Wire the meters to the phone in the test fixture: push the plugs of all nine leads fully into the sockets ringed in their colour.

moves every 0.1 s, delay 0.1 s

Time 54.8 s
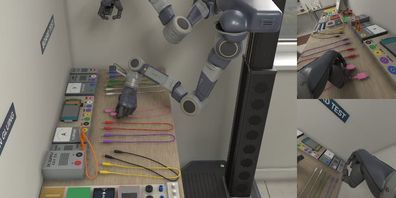C534 R458666659500600500400500498006t517532606i518562608m506543574r490540566l479539560e529662622 L465751595458591497490498599004t518466606i518440608m506456565r490458558l478459553e547726583

hold
hold
hold
Lt500498499m500500501r500501501l501500501
Lt500501500i500500499m500501504r500500502l500500502
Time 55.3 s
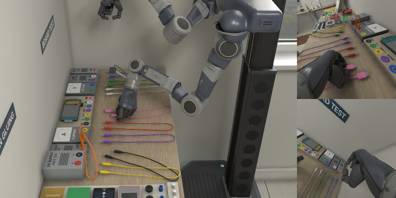C534 R458666659500600500400500498006t517532606i518562608m506543574r490540566l479539560e529662622 L465752595458591497490498599004t518466606i518440608m506456565r490458558l478459553e547726583

Lt500504501i500497500m500500506r500501506l500500504
Lt500505502i499495500m500499505r500500504l500501503
Lt500503500m500499504r500500503l500501502
Lr500500502l500500502
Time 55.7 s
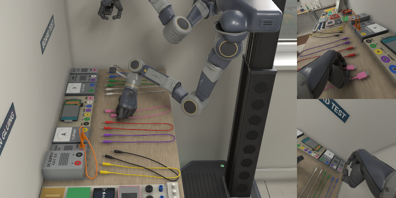C534 R458666659500600500400500498006t517532606i518562608m506543574r490540566l479539560e529662622 L465752595458591497490498599010t517471607i518436608m506456571r490459563l478460557e547726583

Ll500500502
Lm500501501
Lr500501501
hold
Lm500500501l501501501
L500498501500504500500t500501500
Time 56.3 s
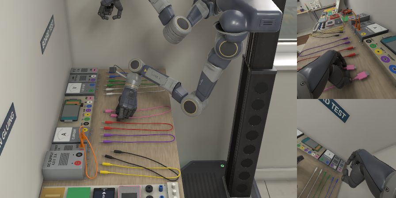C534 R458666659500600500400500498006t517532606i518562608m506543574r490540566l479539560e529662622 L465752595458591497490498599010t518471606i517435608m506457574r490460566l478460559e547726583

L500497500500509500500
L499497499500515500500
L497498499500521501500
L497500500500519501500
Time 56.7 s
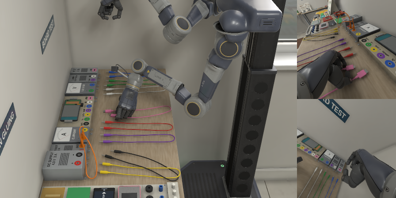C534 R458666659500600500400500498006t517532606i518562608m506543574r490540566l479539560e529662622 L464751595458591505507498600011t518472606i517434608m506457574r490460566l479461559e550727581

L499504501
L500505501500502500500
hold
hold
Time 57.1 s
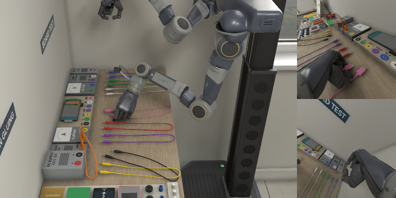C534 R458666659500600500400500498006t517532606i518562608m506543574r490540566l479539560e529662622 L464752596459590510520498598011t518472606i518435607m506457574r490460566l479461559e555728579

hold
Lt500496500i500503501
Lt500495500i501504501
Li501504500
Li501505500
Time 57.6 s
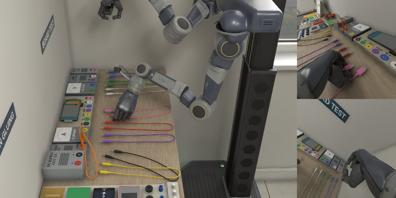C534 R458666659500600500400500498006t517532606i518562608m506543574r490540566l479539560e529662622 L464752596458590510520499598007t518469606i518437608m506457574r490460566l479461559e555728579

Lt500498500i500505500
Lt500501500i500501500
Lt500497498i500504498m500500498r500500499l500500499
Lt501494497i501506497m500500497r500500497l500500497
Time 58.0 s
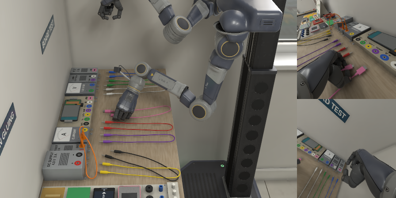C534 R458666659500600500400500498006t517532606i518562608m506543574r490540566l479539560e529662623 L464752596458590510520498598005t518468606i518440608m506457574r490460566l479461559e555728579

Lt501493497i501507497m500500497l501500497
L501497501m500500497r500500497
L501492501m500500497r500500497l501499498
L501489500m500500497l500500498
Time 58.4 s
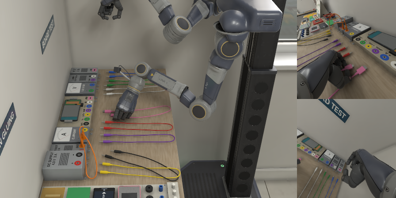C534 R458666659500600500400500498006t517532606i518562608m506543574r490540566l479539560e529662622 L464752596459591510520498598004t518467606i518440608m506456571r490460563l479461557e555728579

L501489500t500497499i501504499m500500497r500500497l500500498
L501491500m500500497l500500498
L501493501r500499498
L501496501m500499499l500499499
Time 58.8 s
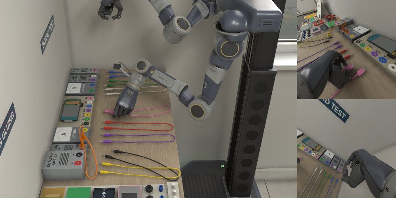C534 R458666659500600500400500498006t517532606i518562608m506543574r490540566l479539560e529662622 L464748596459591510520498598004t518467606i519440608m506456566r490460559l479460553e554728580

Lr499498499
hold
L501499500
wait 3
L500499500
hold
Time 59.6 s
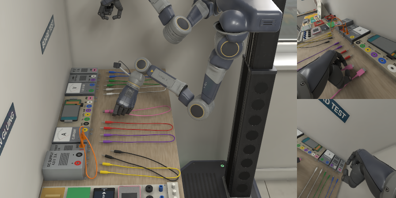C534 R458666659500600500400500498006t517532606i518562608m506543574r490540566l479539560e529662622 L464747596459590510520498598004t518467606i519440608m506455566r490458558l479460553e554728580

hold
L501500500
hold
L500494501500503499500t500495498i500506497
L498485502499509496500t500493497i501508496m500500499l500499500
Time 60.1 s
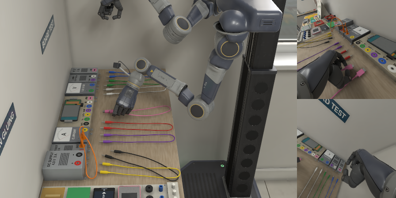C534 R458666659500600500400500498006t517532606i518562608m506543574r490540566l479539560e529662622 L463747596459591510520498598004t518467606i519440608m506455566r490458558l479460553e553728580

L496475504498514493500m500500498r500499499l500499499e483494496
L494467506496519490500t501492496i502509495r500499498
L492467507494523489500m500500498l500500499
L491475509492524490500
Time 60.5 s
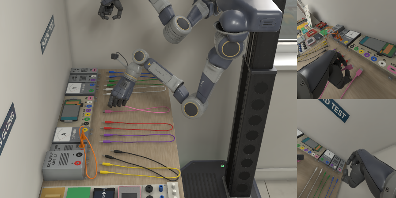C534 R458666659500600500400500498006t517532606i518562608m506543574r490540566l479539560e529662622 L461734598476596514547499588004t518467606i519440608m506455564r490457557l478459552e544724579

L491482510491524491500
L491487510491524491500
L491491510491524491500
L491493511490524492500
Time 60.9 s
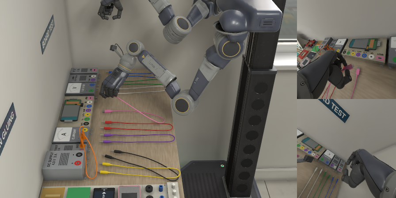C534 R458666659500600500400500498006t517532606i518562608m506543574r490540566l479539560e529662622 L458729601491599508572501569004t518467606i519440608m506455563r490457556l478459551e537721578

L491495511490523492500
L491496511490523493500
L492497512489524494500
L492498512488524495500
